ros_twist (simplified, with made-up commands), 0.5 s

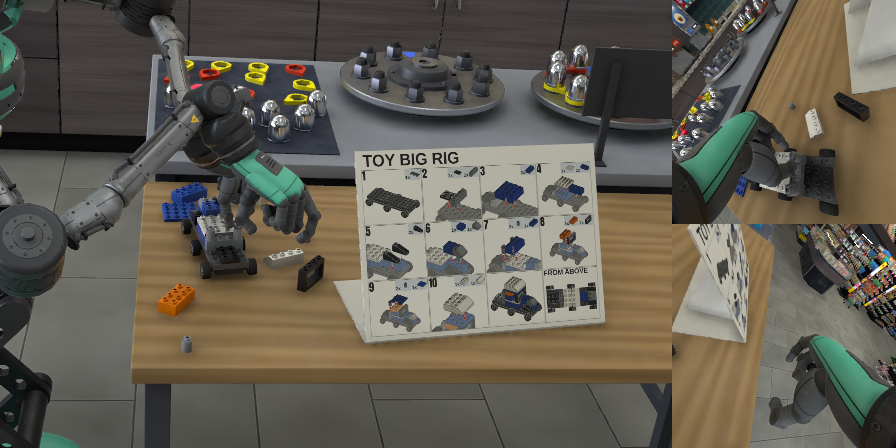R 502 -223 204, 0 0 -100, 94 -35 0, 39, tips 15 10 115, 15 84 116, 6 43 74, -10 41 66, -21 39 59. L 464 56 87, 1 -1 -100, -74 -67 0, 9, tips 15 -29 124, 15 -64 125, 7 -43 71, -10 -40 66, -21 -40 59. Base. Camera 350 -1650 969, 15 88 -46, 99 -12 8

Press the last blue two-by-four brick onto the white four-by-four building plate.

right_twist: {linear: {x: 0.000, y: 0.000, z: 0.000}, angular: {x: 0.00, y: 0.00, z: 0.00}}
right_gripper: {position: 0.039}
right_thumb: {thumb_x: 0.000, thumb_y: 0.000, thumb_z: 0.000}
right_index: {index_x: 0.000, index_y: 0.000, index_z: 0.000}
right_middle: {middle_x: 0.000, middle_y: 0.000, middle_z: 0.000}
right_ring: {ring_x: 0.000, ring_y: 0.000, ring_z: 0.000}
right_little: {little_x: 0.000, little_y: 0.000, little_z: 0.000}
left_twist: {linear: {x: -0.042, y: 0.130, z: 0.054}, angular: {x: 0.00, y: 0.00, z: -0.02}}
left_gripper: {position: 0.044}
left_thumb: {thumb_x: 0.000, thumb_y: 0.051, thumb_z: 0.000}
left_index: {index_x: 0.000, index_y: -0.054, index_z: 0.000}
left_middle: {middle_x: 0.000, middle_y: -0.002, middle_z: 0.005}
left_ring: {ring_x: 0.000, ring_y: 0.000, ring_z: 0.000}
left_little: {little_x: -0.001, little_y: 0.002, little_z: 0.002}
cmd_vel: {linear: {x: 0.000, y: 0.000}, angular: {z: 0.000}}
